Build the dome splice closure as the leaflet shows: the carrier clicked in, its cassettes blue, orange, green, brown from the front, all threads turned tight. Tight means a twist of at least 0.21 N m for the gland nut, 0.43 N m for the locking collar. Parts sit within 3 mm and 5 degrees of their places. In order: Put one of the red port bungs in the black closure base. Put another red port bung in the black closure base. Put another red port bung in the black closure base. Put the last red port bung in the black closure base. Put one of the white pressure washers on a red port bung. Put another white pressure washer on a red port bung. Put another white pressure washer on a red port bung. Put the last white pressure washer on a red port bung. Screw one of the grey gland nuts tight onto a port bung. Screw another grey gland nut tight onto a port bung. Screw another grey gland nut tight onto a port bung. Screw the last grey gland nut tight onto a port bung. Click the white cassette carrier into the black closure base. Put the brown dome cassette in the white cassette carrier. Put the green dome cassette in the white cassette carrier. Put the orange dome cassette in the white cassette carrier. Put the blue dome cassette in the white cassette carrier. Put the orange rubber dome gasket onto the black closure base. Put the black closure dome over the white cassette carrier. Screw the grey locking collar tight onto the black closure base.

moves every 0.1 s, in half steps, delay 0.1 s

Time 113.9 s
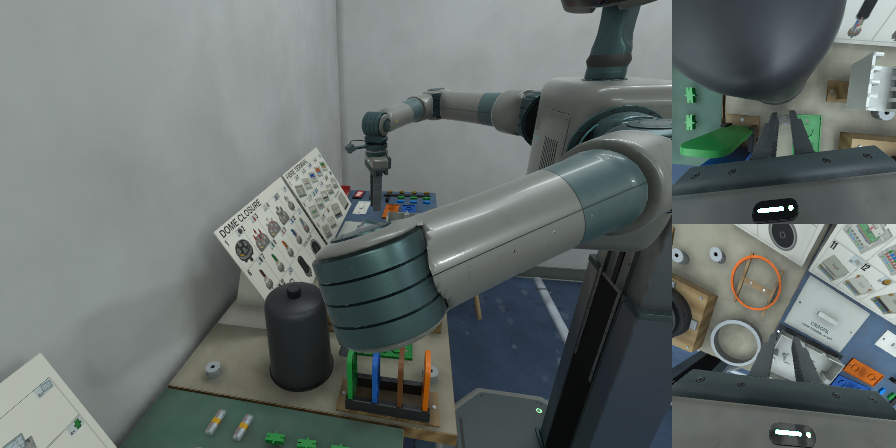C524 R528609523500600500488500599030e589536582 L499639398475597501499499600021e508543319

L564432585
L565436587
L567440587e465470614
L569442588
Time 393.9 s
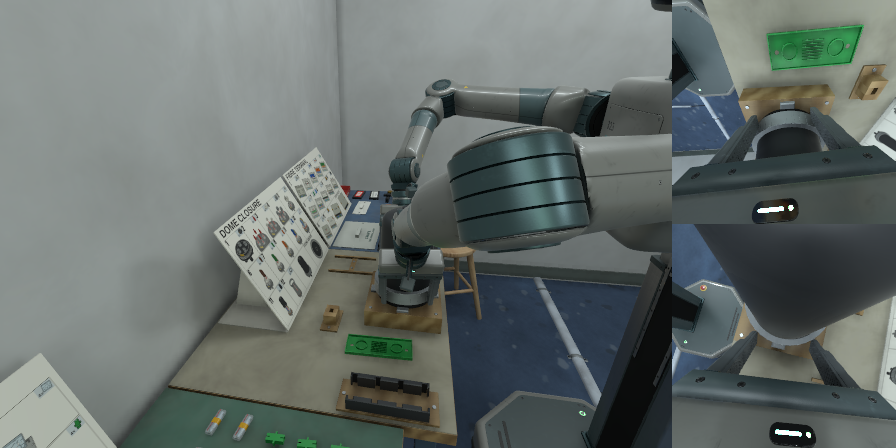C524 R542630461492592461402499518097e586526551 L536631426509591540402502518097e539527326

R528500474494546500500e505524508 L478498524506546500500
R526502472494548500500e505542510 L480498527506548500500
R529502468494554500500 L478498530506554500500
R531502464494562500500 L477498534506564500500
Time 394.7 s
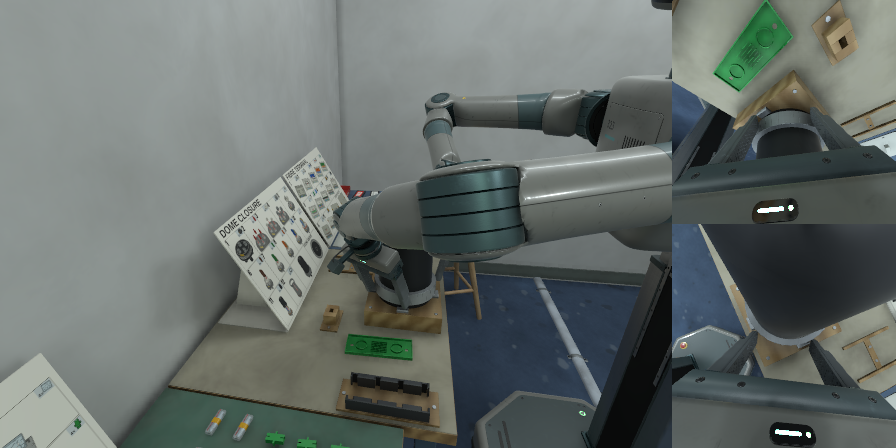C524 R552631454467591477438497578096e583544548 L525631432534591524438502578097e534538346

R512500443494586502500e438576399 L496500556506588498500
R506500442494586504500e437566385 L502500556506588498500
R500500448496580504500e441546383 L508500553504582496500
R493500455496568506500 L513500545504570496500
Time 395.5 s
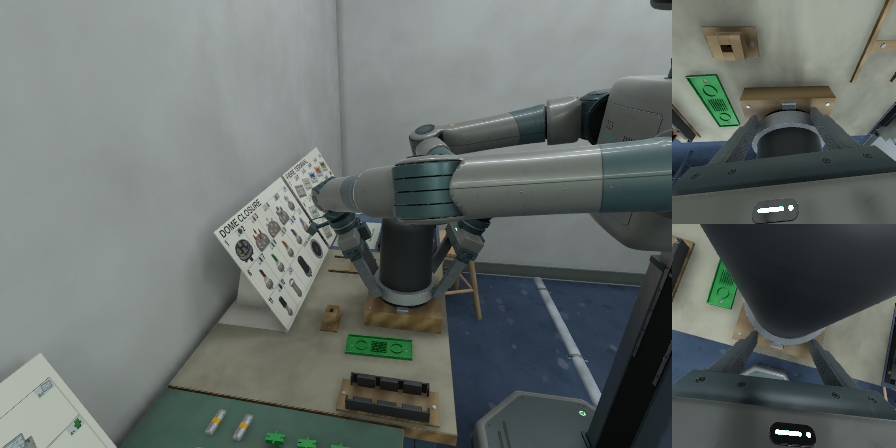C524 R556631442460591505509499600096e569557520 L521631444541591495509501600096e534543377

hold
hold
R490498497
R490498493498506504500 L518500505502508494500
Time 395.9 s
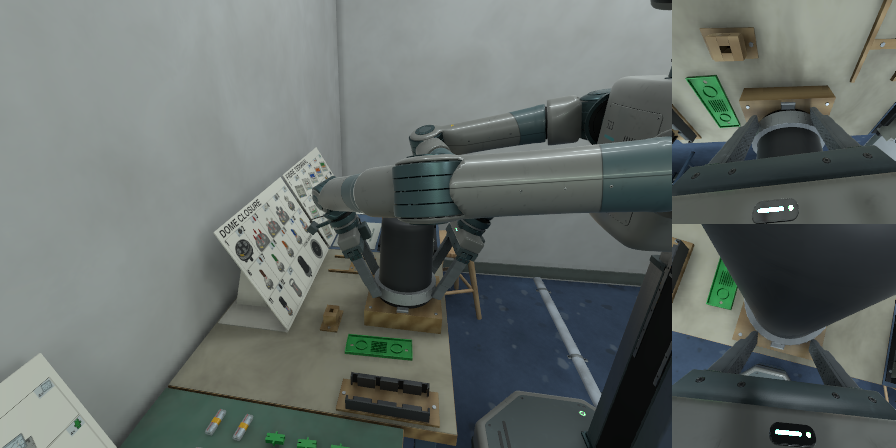C524 R556631442459591505510499600096e569558520 L521631444541591495509501600096e534543378

R491498491498510504500 L517500509502514494500
R491498491498512504500
hold
L518500503502504496500
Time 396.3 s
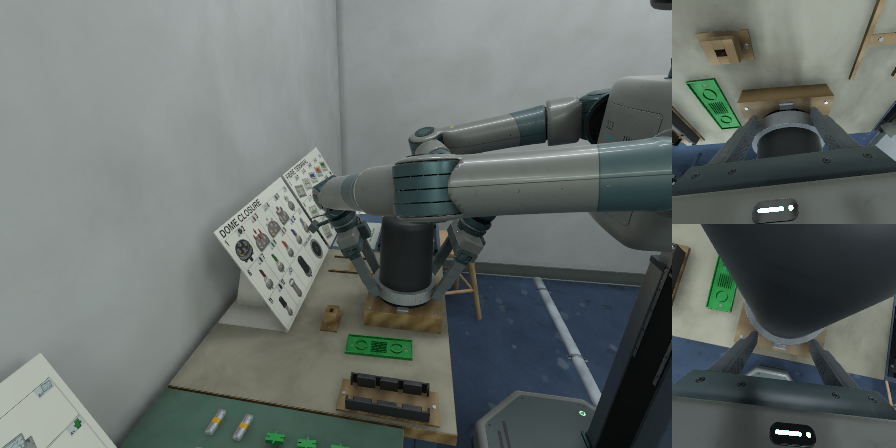C524 R556631441460591507514499599096e568559518 L521631445541591493514501599096e534543379

hold
hold
hold
R490498495498504506500 L518500503502506494500
R490498493498508506500 L518500505500510494500
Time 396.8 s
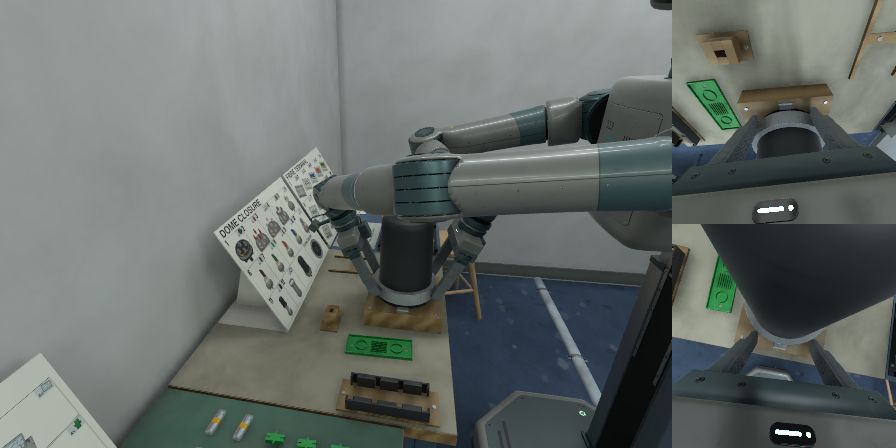C524 R556631441460591507515499599096e568559518 L521631445541591493514501599096e534543380

hold
R490498495498504504500
hold
hold
L516500501
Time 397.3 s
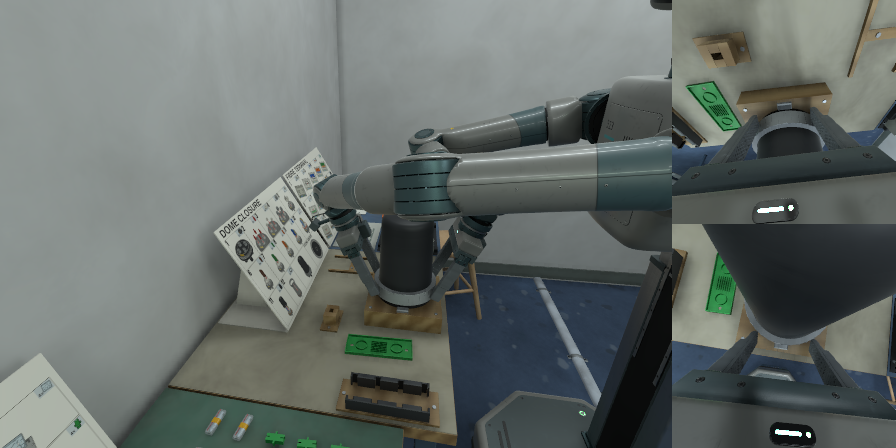C524 R556631440460591509518499598096e568560516 L521631446541591492518501598096e535543381

hold
R490498497498502504500 L516500503502504496500
R490498495498506504500 L518500505502508496500
R490498495498508504500 L518500505500510496500
R490498495
hold
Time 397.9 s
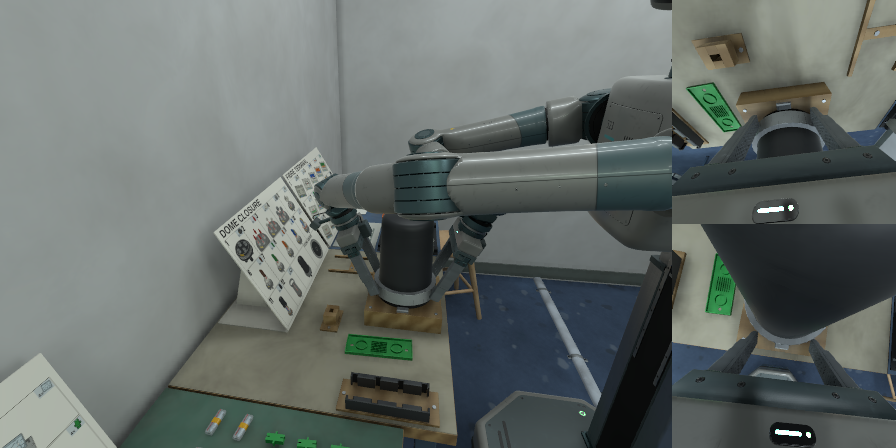C524 R556631440460591510521499598096e567560515 L521631446540591491520501598096e535543382

hold
R490498497498504506500 L518500503500506494500
R490498495498508506500 L518500505500510494500
hold
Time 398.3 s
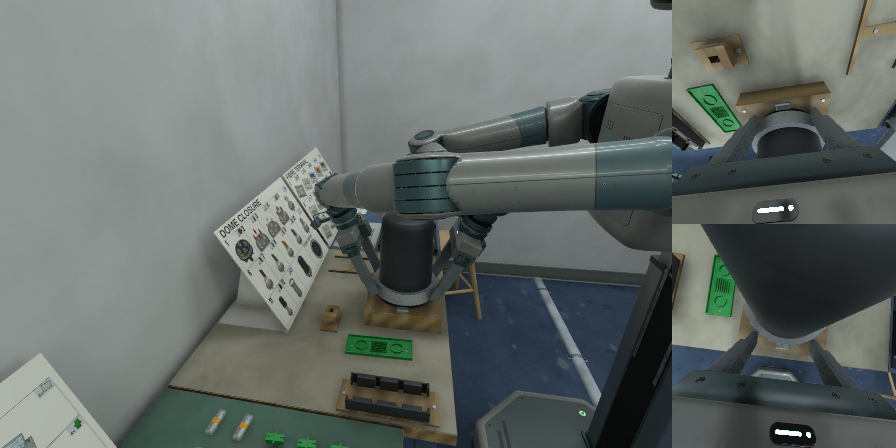C524 R556631439460591510522499597096e567560515 L522631447540591490522501598096e535543383

hold
hold
R490498497498504504500 L518500503500508496500
R490498495498508504500 L518500505500510496500
R490498495
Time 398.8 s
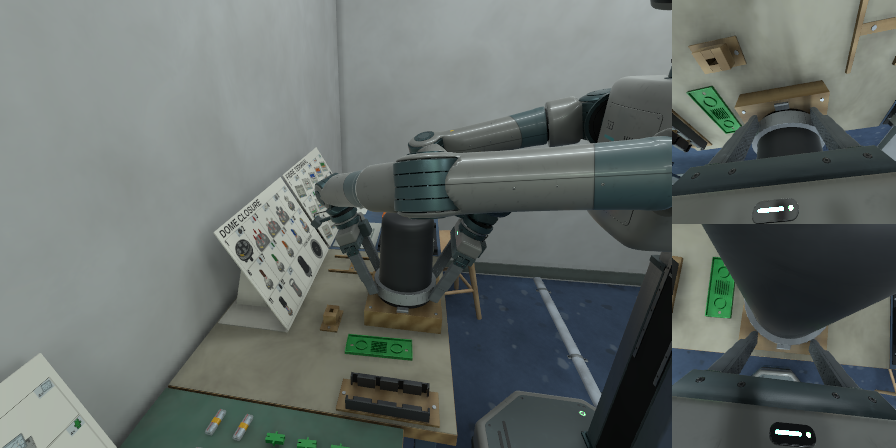C524 R556631439460591511525499597096e567561514 L522631447540591489525501597096e535544384

hold
L516500501500504494500
hold
hold
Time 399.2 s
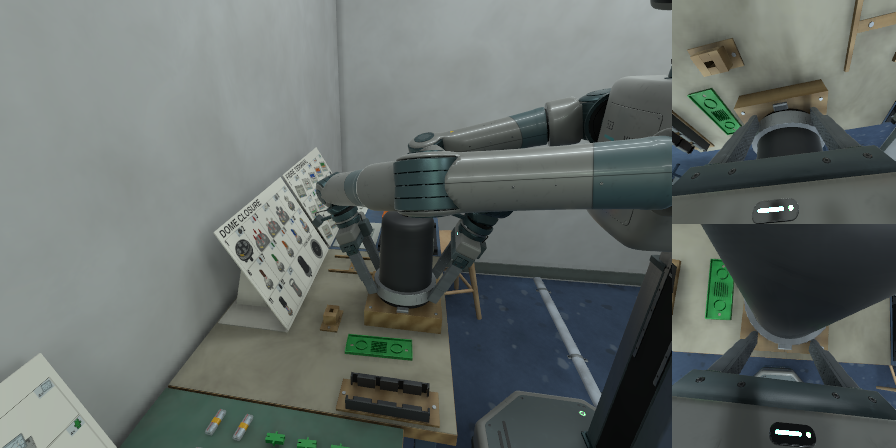C524 R556631439461591513528499596096e567562512 L522631448539591488527501596096e536544385

hold
R492498499498502504532 L516500501500504496532
hold
hold
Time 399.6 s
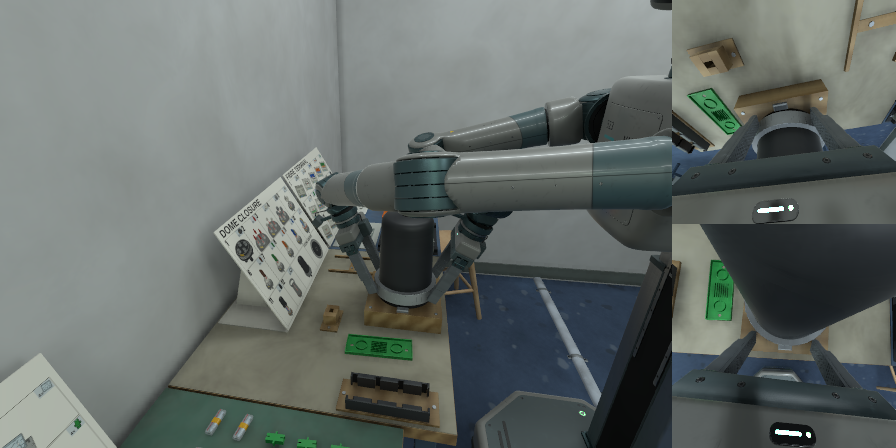C524 R555631438460591513528499596117e567562512 L522631448540591487528501596105e536544386

hold
R504494502500492502500 L498492496502492500500
R507486509500478500500e505476535 L495484488502478500500
R517474519500460498500e511454561 L486474477502460504500
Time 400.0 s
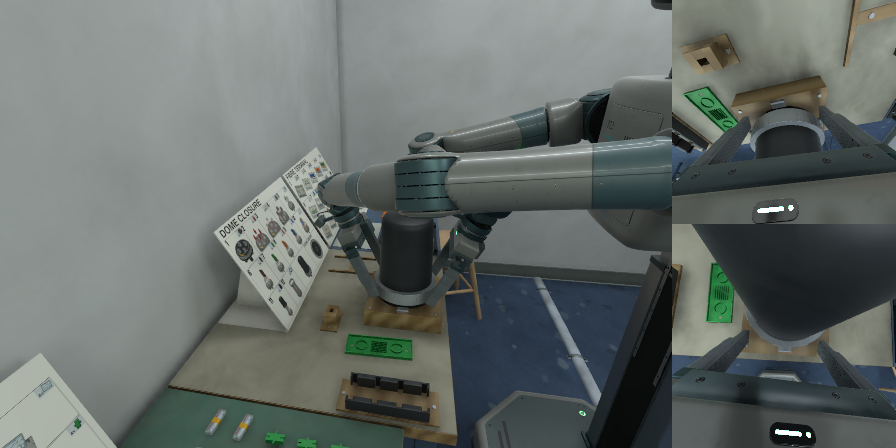C524 R555631439459591512528500596128e567562513 L524631448541590487529501596128e536544386

R528464530498442494500e525440590 L477464466502444506500
R541458545499432488500e539426615 L465458455501430512500
R546454558501424484500e554418631 L458452443499424514500e491448383
R549452570503422482500e570410638 L457452429497420518500e500440374
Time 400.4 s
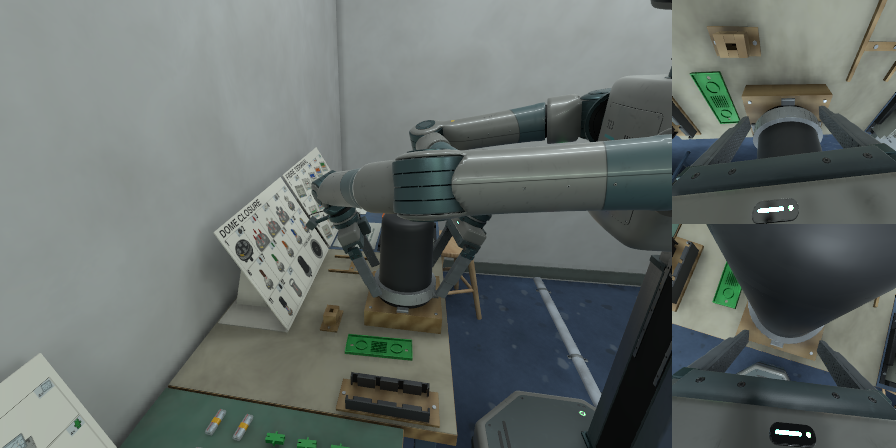C524 R558626443460592500500500600128e570553525 L520626443540592499501501600128e533540373

R546452584506420480500e584406639 L458450415494420520500e504434374
R540452599508422477500e596402632 L464450399492422521500e514432369
R532452611512422477500e601406620 L475452388490424521500e524428373
R519454616514428477500e597416598 L487454381486428519500e531426382
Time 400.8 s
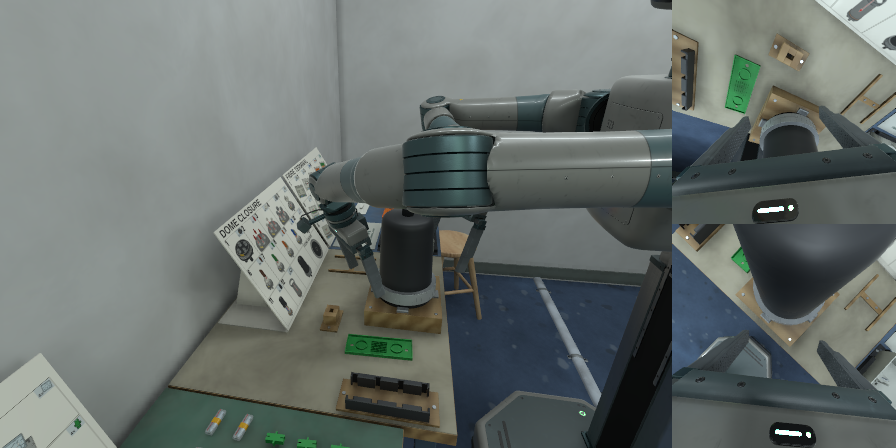C524 R565619457473596488455499589128e583538547 L512619430526596512456501590128e534528350

R505458615516434479500e585432575 L499458382485432517500
R496464604515444483500e568448555 L508464392485442515500
R489472587513454487500e546466532 L513472411485454511500
R489480563511468491500e529476520 L515482437489470507500
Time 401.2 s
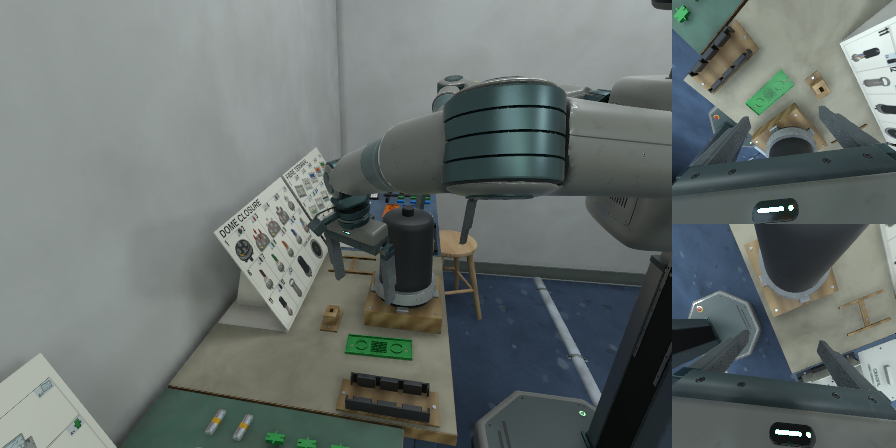C524 R567612475490599488424500565128e598525562 L511612411510599512424500565128e539515331

L511490465494484504500
R497494516
R500498502502498500500
hold
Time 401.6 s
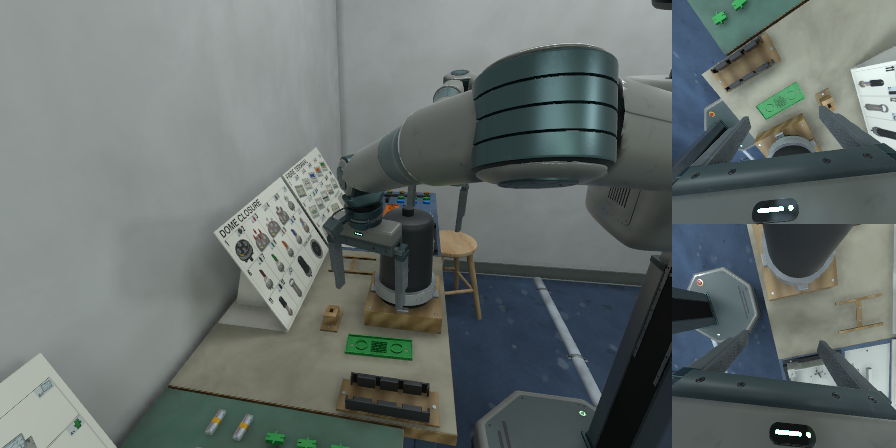C524 R566609484495600491416501554128e602522565 L513610403505600509416500554128e542511325

hold
hold
hold
R502498500 L502498500
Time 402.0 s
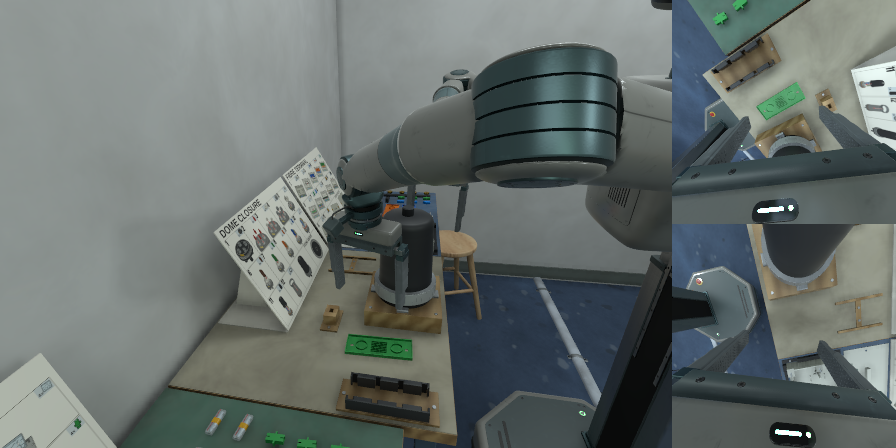C524 R565609484495600492416500554128e602522565 L513610403505600508416500554128e542511325

hold
hold
L502498500
hold
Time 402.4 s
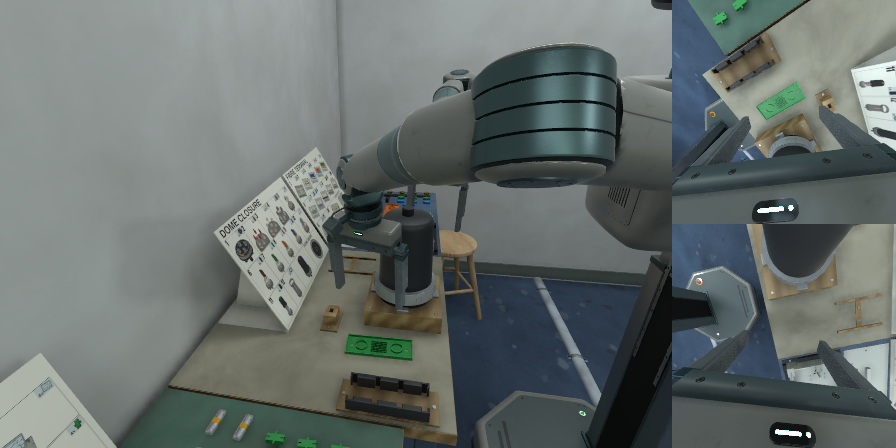C524 R565609484495600492416500554128e602522565 L513610403505600508416500554128e542511325

done
